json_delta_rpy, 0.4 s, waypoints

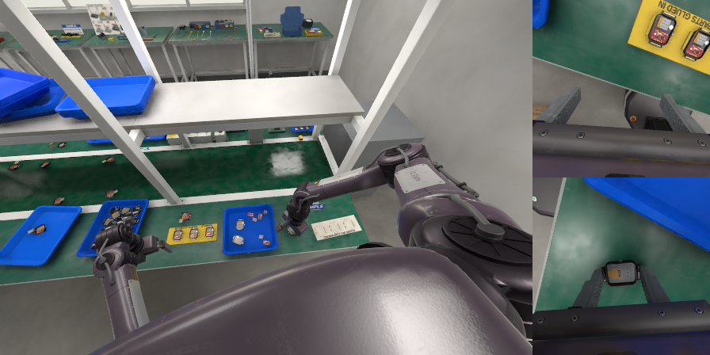R 352 -241 18, 0 0 -100, 96 28 0, 51. L 420 322 107, 0 0 -100, 0 -100 0, 110. Base. Camera 124 -26 825, 55 -21 -81, -35 -94 0

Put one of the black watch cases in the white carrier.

{"right": {"position": {"x": -7.2, "y": -20.8, "z": 46.1}, "rotation": {"roll": 0.1, "pitch": 0.2, "yaw": -6.1}, "grip": 0.44}, "left": {"position": {"x": -0.2, "y": 0.0, "z": 0.1}, "rotation": {"roll": 0.0, "pitch": -0.1, "yaw": 0.0}}, "base": {"forward": 0.6, "left": 0.4, "turn_left": 0.0}}
